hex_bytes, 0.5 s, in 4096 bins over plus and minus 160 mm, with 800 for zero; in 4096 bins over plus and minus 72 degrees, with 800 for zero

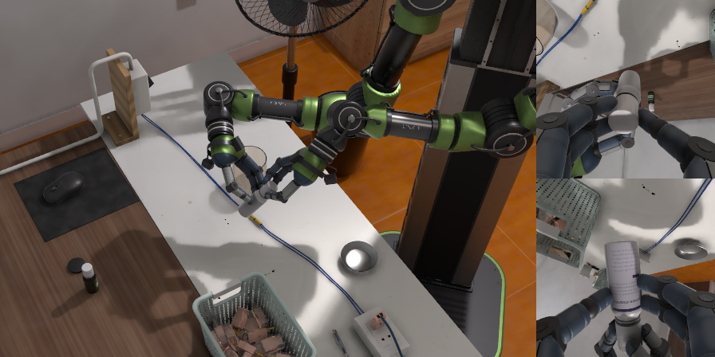R 8 1367 1098, 53 57 -63, 50 38 78, 23, tips 0 -20 144, 12 19 145, -12 20 145. L 48 1328 1088, -66 75 6, -7 1 -100, 16, tips 0 18 145, 12 -16 146, -12 -15 146. Camera 1593, 2 77 64, 100 -3 0

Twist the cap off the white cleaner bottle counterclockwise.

800800800800800800C088006A888280091184C80092D858800800800800800800FCA800800800800800800800800800
